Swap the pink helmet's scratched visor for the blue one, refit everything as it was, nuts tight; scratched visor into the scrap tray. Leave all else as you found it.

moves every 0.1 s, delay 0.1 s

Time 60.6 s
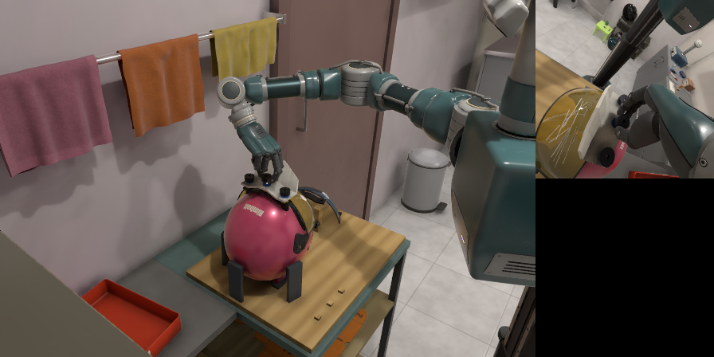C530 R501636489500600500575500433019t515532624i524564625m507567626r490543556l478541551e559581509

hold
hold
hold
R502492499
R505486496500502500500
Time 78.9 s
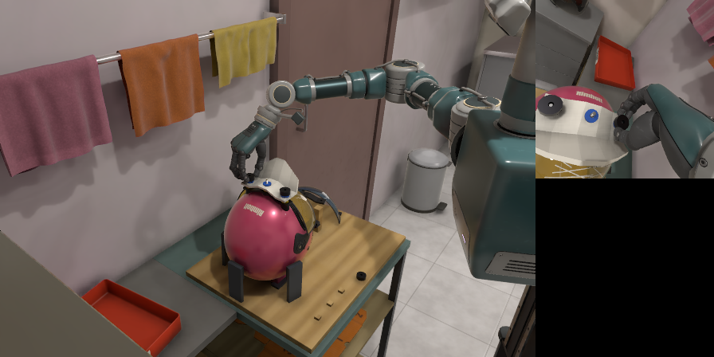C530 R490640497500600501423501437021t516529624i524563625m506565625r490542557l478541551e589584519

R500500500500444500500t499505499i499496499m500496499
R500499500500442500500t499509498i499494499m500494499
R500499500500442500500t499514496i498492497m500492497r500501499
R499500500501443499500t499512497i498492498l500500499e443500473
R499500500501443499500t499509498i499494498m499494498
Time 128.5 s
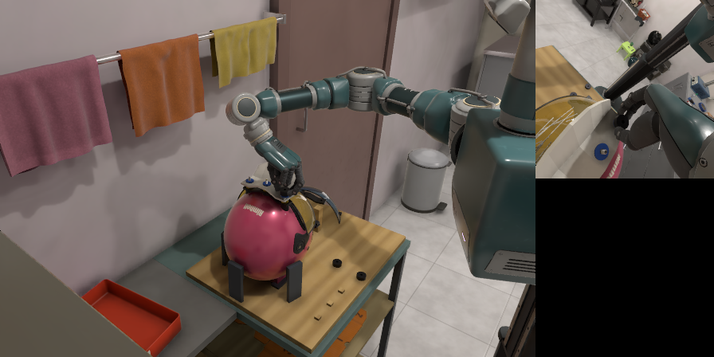C530 R512640480500600500591499459020t515530624i524565625m506565625r489543556l478542551e563586511

R501496499501506500500t500499500i500501500m500501500e504493502
R501497499500524500500t500499500i500502500m500502500e513496506
R502499499500544500500t500498500i500502500m500502500
R502500499500555500500t500497500i500503500
R503500498500557500500t500496500r500499502l500499501
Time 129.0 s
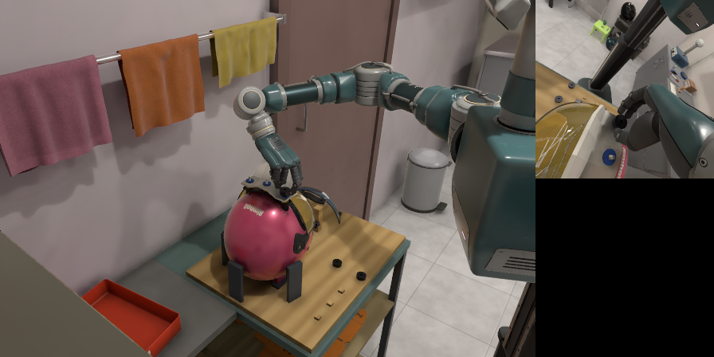C530 R512639480501600500566500425026t515527624i525568625m506568625r489543556l478542551e568583513

R502499498499557501500i499502500m500501500r501496504l501497503
R502499498499557501500m500501500r500499505l501498506
R502499498499557501500m500501500r500499503l501499503
R502500497500557500500m500501500r500501504l500500502
R502500497500554500500r500501503l500500502
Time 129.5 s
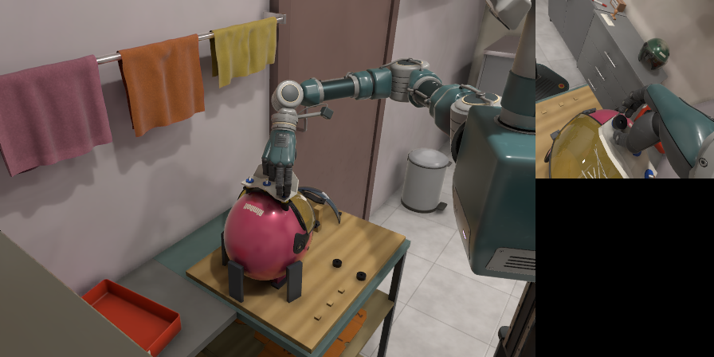C530 R513639480501600500473501404031t515524624i524570625m506570625r490541561l478540555e592583519

R501499497499551501500t500499501r500501503
R501499497499547501500r500500502
R501499497499544501500l501500502
R501499497500541500500r500499501
R501500498500540500500r500499501
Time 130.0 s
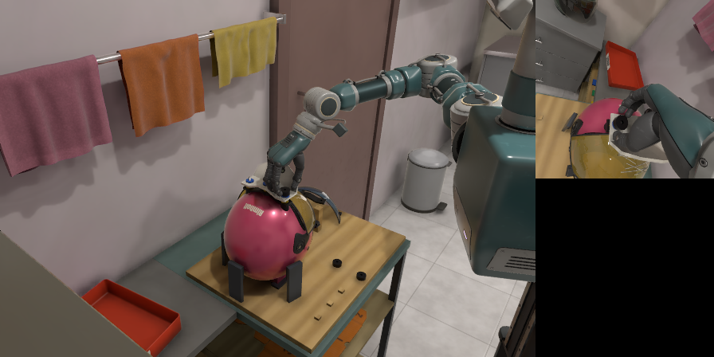C530 R513639479500600500410500457033t515523625i524570625m506570625r490541565l479540558e609580519

R500500498500541500500r500499501
R500500498500542500500
R499499498500546500500
R499499498500550500500
R499499498500553500500e452507499
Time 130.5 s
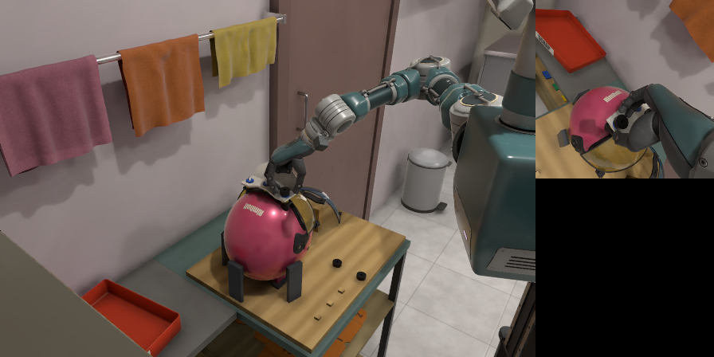C530 R513639479501600500405501531033t515523625i524570625m506570625r490540566l479540559e605581520

R499500499500556500500e442504495
R499499499501557500500
R500499499501555499500e442506487
R501499498501537499500
R502499499501516499500
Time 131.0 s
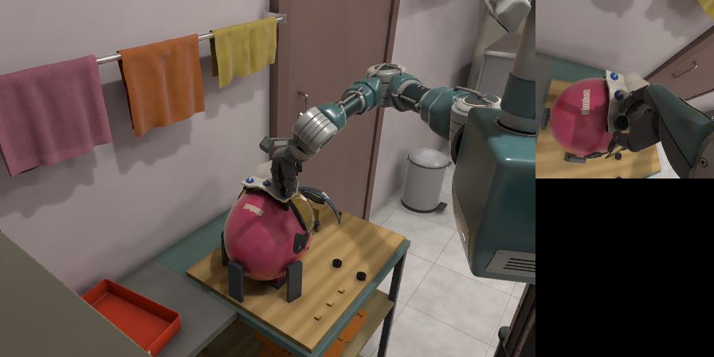C530 R512639479499600500469500595033t515523625i524570625m506570625r490540566l479540559e577585516

hold
hold
hold
hold
R499500498
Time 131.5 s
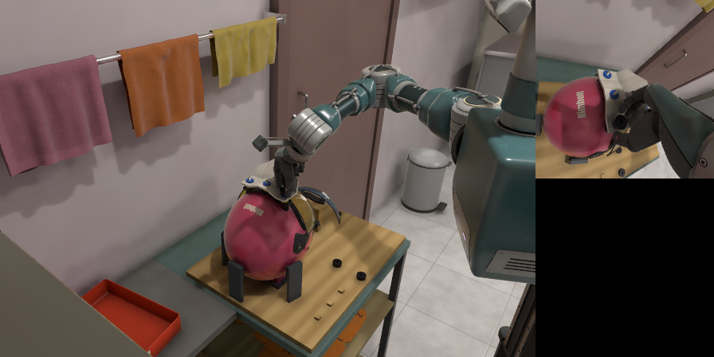C530 R512639479500600500475500597033t515523625i524570625m506570625r490540566l479540559e573585515

R499500498
R500500498
hold
hold
R501502498t500506500i500495500m500495500
R501503498500499500500
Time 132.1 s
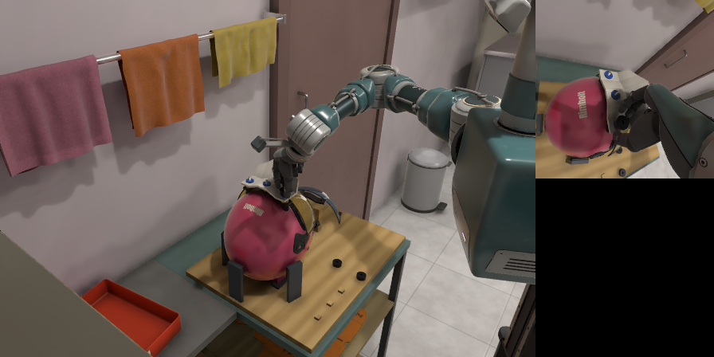C530 R512639479500600500475500597032t515523625i524570625m506570625r490540566l479540559e572586515

R501503499i500495500m500495500
R501501499500498500500t501508498i500498499m500497498r500500499
Rt501513496i499496498m500495497r500500497l500500497
R501500498500495500500t501511497m500496498
R501500498500477500500t501512496i499494499m500493498r500500497
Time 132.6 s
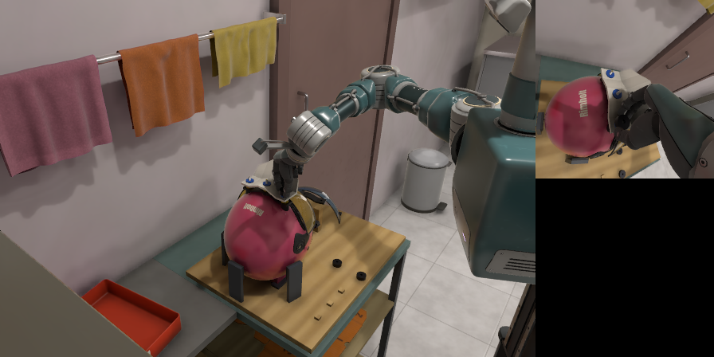C530 R512640479500600500473500596021t515530624i523565625m506567625r490540564l479540557e573586515

R501500499500457500500t501516495i499492498m500491497r500500497l501501498
R503499500500445500500t501518494i499492498m500490497l501501498
R503499500500443500500t502520494i499492498m500490497r500500497l501501498
R502499499500446501500t502522493i499491498m500489497l500500498
R501500499500449501500t501520493m500490496r500501497l500500498
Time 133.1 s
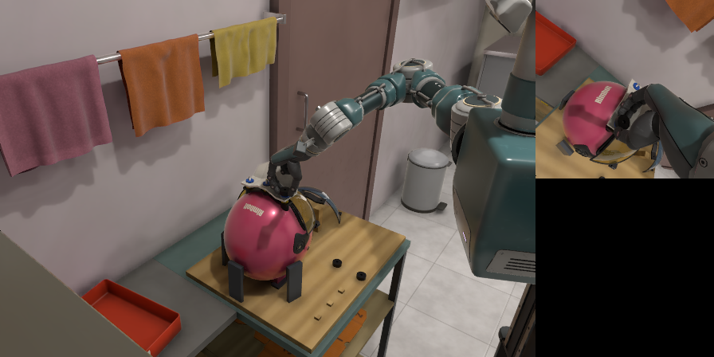C530 R512640479501600500412501548020t516530624i523564625m506566625r490540560l479541554e594583519

R501500500500453501500t500517494i499493498m500491497l500500498
R501500500500456501500t500514496i499495499m499493498l500501498
R501500500500459500500t500512497i499496499m499494498r499501498
R500500501499460500500t500510497i500497499m500495498
R499500501499460501500t499509498i500497499m500496499r500501499
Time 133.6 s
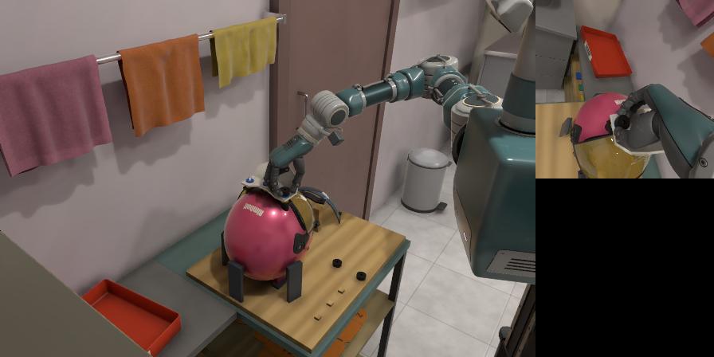C530 R513640479501600501404501471020t515530624i523564625m506566625r490542556l478542551e609581519

R499500500499459501500t499508498i500498499r500502499
R499500500500455500500
R499500500500452500500
R499500499500448500500t499510497i499496499m500495498e460502500
R498500499500445500500t499512497i499495499m500494498
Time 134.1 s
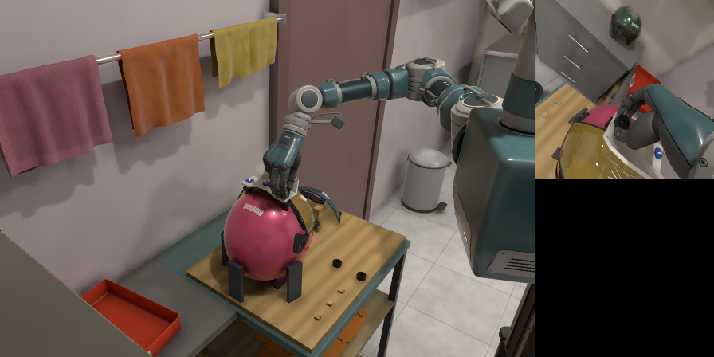C530 R513640479500600500452500412021t516530624i524565625m506566625r490543556l478542551e601582520

R498499499501443499500t499513497i499494499
R498500499501443499500t499513496m500493497e447503491
R499500499501443499500t498512496
R499499499501442499500t498510497i499495498m500494498
R499500499501442499500t498509497
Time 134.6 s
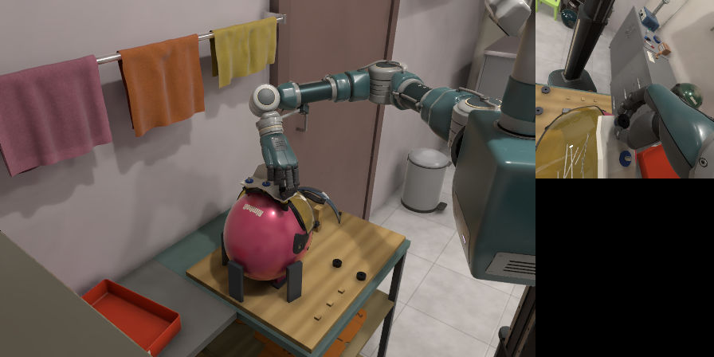C530 R512640480499600500548500412020t515531624i524565625m506567625r490543556l478542551e577583517

R499500498501444499500m500493498e462497484
R500499498501461499500t500512497i499494499m500492498
R500499499501482499500t501516495i498492498m500490497
hold
Rt501514496i499494499
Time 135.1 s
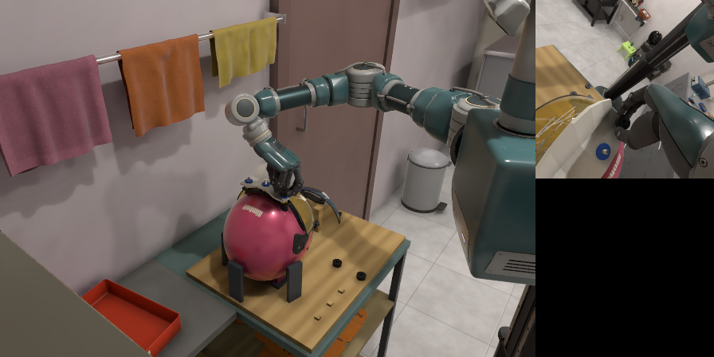C530 R512640480500600500592500460020t514531624i524564625m506567625r490543556l478542551e562583511

Rm499491497
Rt501513496
Rt501511497i499495499m500493498
Rt501509498i499496499m500494498
Rt501507498i499497499m500495498
R501498499500501501500t500503499i500499499m500498499
